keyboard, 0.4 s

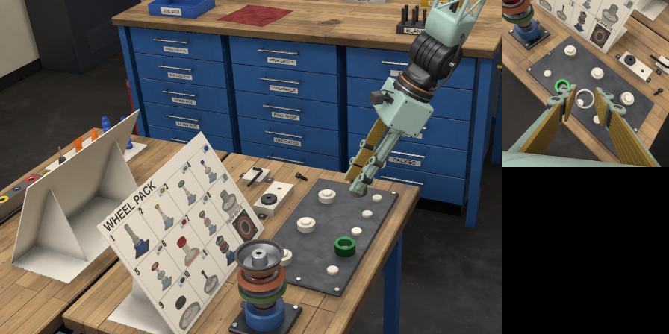R 180 823 1319, -51 86 -5, -12 -2 99, 41. Camera 977, -5 50 86, 100 9 0

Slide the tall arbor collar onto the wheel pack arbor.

> a57 r28 s68 q7 x12
